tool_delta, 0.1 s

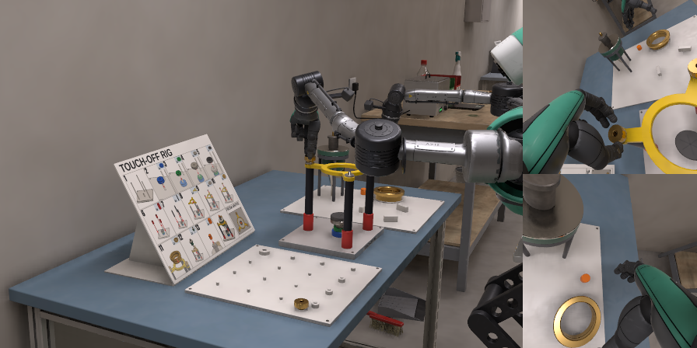R 399 464 2108, 15 95 -29, -43 33 84, 96, tips 15 -25 116, 21 119 116, 4 120 117, -12 120 114, -28 115 94. L 133 362 1730, -1 100 1, -6 1 -100, 29, tips 15 -24 124, 24 -69 125, 6 -68 124, -10 -43 56, -22 -42 51. Base. Camera 587, 0 24 97, 100 -1 0

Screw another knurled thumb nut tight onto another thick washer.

R500500500t500499500i500500500m500500500r500500500l499501499 L499521477500500493509t501504501i500495500m500494500r500501504l501502505 B500500500
